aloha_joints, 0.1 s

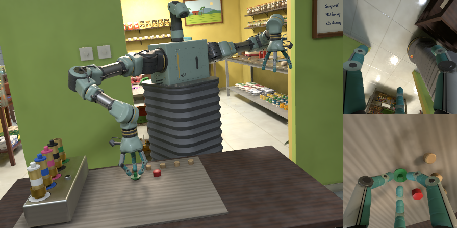R joints 70 86 -101 110 -123 72 96, 319 -494 48, 0 1 -100, -1 100 1, 33, tips 0 -24 146, 21 12 146, -21 12 146. L joints 114 87 -88 123 -131 143 -75, 304 439 338, 0 0 -100, 53 -85 0, 142, tips 0 82 147, 71 -41 147, -71 -41 147. Torso joints 424. Base. Camera 1424 -1038 561, -80 55 -23, 58 81 -10
[1.994, 1.520, -1.540, 2.154, -2.278, 2.502, -1.310, 1.00, 0.000, 0.082, 0.147, 0.071, -0.041, 0.147, -0.071, -0.041, 0.147, 1.217, 1.502, -1.762, 1.915, -2.142, 1.257, 1.684, 0.23, 0.000, -0.024, 0.146, 0.021, 0.012, 0.146, -0.021, 0.012, 0.146, 0.424, 0.000, 0.000, 0.000]

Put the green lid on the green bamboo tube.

[1.994, 1.521, -1.540, 2.155, -2.278, 2.503, -1.310, 1.00, 0.000, 0.082, 0.147, 0.071, -0.041, 0.147, -0.071, -0.041, 0.147, 1.200, 1.491, -1.769, 1.903, -2.141, 1.228, 1.698, 0.18, 0.000, -0.020, 0.146, 0.017, 0.010, 0.146, -0.017, 0.010, 0.146, 0.424, 0.000, 0.000, 0.000]
